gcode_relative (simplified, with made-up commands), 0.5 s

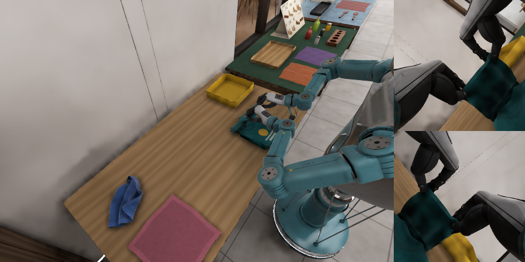R 536 -46 967, 67 7 -74, 70 27 66, 2, tips 16 30 124, 22 47 125, 6 47 125. L 534 62 966, 67 -7 -74, -70 27 -66, 2, tips 16 -31 124, 22 -48 125, 4 -47 125. Base. Camera 243 789 1719, 45 -49 -75, -78 -62 -7

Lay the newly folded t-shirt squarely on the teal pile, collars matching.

T1 G91 G1 X-28.0 Y0.4 Z-13.2 A0.0 B0.0 C0.0 S0.0
T2 G91 G1 X-27.5 Y-0.6 Z-13.0 A0.0 B0.0 C0.0 S0.0
